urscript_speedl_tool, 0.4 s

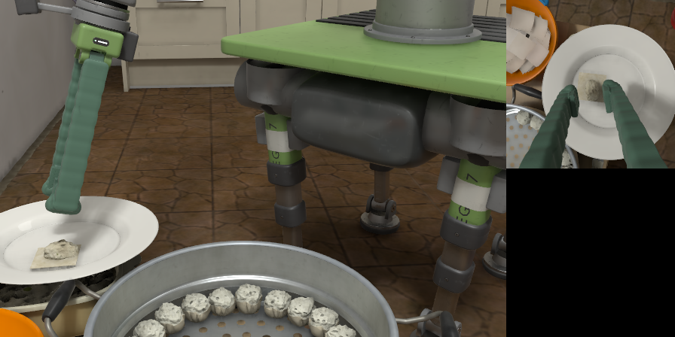R -250 312 682, -28 95 -16, -39 4 92, 38. Camera 682, 0 38 92, 100 0 0

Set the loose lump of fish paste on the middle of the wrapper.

speedl(in_tool([-0.004, 0.001, -0.103, -0.02, -0.11, 0.00]), a=5)
rq_move(136)
